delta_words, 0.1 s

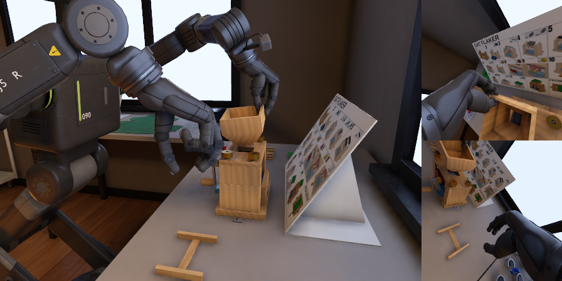R -40 155 410, 0 100 0, 95 0 30, 27, tips 15 26 125, 24 68 126, 6 68 125, -10 40 66, -21 39 60. L 134 129 734, -5 100 7, -86 -1 -51, 0, tips 15 -39 124, 24 -53 125, 7 -54 125, -10 -42 56, -22 -42 51. Base. Camera 377, -1 28 96, 100 2 0

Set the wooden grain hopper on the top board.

R right 0 open 1t500500500i500500500m500500500r500500500l500500500 L down 2 tipaway 0 close 1t502484494i497508497m499506497r500500500l500500500 B500500500
